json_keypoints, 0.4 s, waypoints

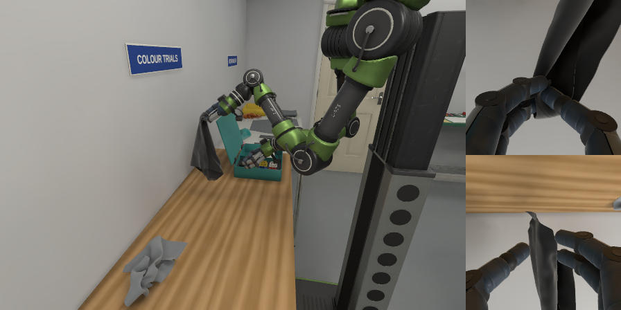R 432 -91 1052, 80 18 -58, -21 98 0, 27, tips 0 -23 145, 12 21 146, -12 21 146. L 587 -42 1259, 81 -30 -51, 10 92 -38, 0, tips 0 6 145, 12 -4 147, -12 -3 148. Base. Camera 290 879 1494, 19 -90 -38, -98 -20 0
{"right": {"points": [336.0, -112.3, 1121.2, 436.8, -114.1, 1052.1, 426.9, -68.6, 1052.1], "thumb": [0.0, -22.6, 145.2], "index": [11.5, 20.7, 146.5], "middle": [-11.5, 21.3, 146.3]}, "left": {"points": [490.1, -6.9, 1320.5, 587.9, -33.3, 1255.4, 585.9, -51.7, 1262.9], "thumb": [0.0, 6.0, 145.4], "index": [11.5, -4.4, 147.3], "middle": [-11.5, -2.8, 147.5]}, "base": [0.0, 0.0, 0.000]}

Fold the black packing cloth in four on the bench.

{"right": {"points": [337.7, -118.8, 1123.1, 438.4, -116.7, 1053.8, 426.5, -71.2, 1053.8], "thumb": [0.0, -23.4, 145.8], "index": [11.5, 20.5, 146.5], "middle": [-11.5, 21.4, 146.4]}, "left": {"points": [505.2, -1.3, 1340.4, 592.9, -18.5, 1259.7, 589.3, -38.0, 1262.5], "thumb": [0.0, -16.3, 132.7], "index": [11.5, 14.2, 137.8], "middle": [-11.5, 16.8, 137.1]}}
